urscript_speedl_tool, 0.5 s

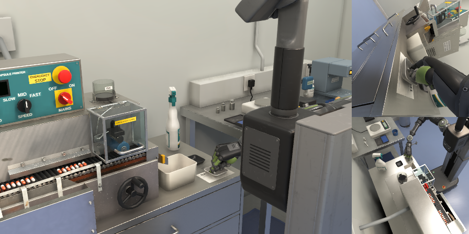R 158 660 1291, -33 91 24, -92 -26 -29, 0, tips 23 68 101, 25 84 113, 6 50 71, -12 46 64, -26 44 58. Camera 671, 0 33 94, 100 1 0

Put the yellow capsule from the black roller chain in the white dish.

speedl(in_tool([0.000, 0.000, 0.000, 0.00, 0.00, 0.00]), a=5)
rq_move(255)
set_thumb([-0.003, -0.014, 0.010])
set_index([-0.001, 0.007, 0.000])
set_middle([0.000, 0.000, 0.000])
set_ring([0.000, 0.000, 0.000])
set_little([0.000, 0.000, 0.000])
